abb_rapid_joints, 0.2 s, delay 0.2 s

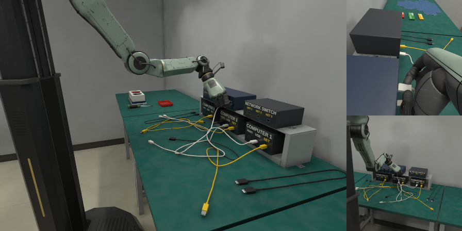R joints -22 29 64 -38 -86 125, 728 106 948, 45 9 -89, -4 -99 -12, 0, tips 16 45 126, 24 72 130, 8 55 76, -13 52 67. Torso joints 794. Base. Camera 392 -837 1211, 6 95 -30, 100 -7 -2
MoveAbsJ [-21.5,29.4,64.1,-38.0,-86.2,124.6], vmax, fine, tool0;
g_MoveTo 0.0;
Set_thumb [15.5,44.7,126.1];
Set_index [24.1,71.9,130.2];
Set_middle [8.2,54.7,75.6];
Set_ring [-13.5,52.4,67.0];
Set_torso [794.2];
Set_base [0.0,0.0,0.0];

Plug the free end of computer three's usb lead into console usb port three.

MoveAbsJ [-22.3,26.7,67.0,-42.8,-83.2,117.1], vmax, fine, tool0;
g_MoveTo 0.8;
Set_thumb [14.9,44.4,126.3];
Set_index [24.0,73.0,130.3];
Set_middle [8.2,54.6,75.2];
Set_ring [-13.4,52.3,67.0];
Set_base [0.4,0.0,0.1];
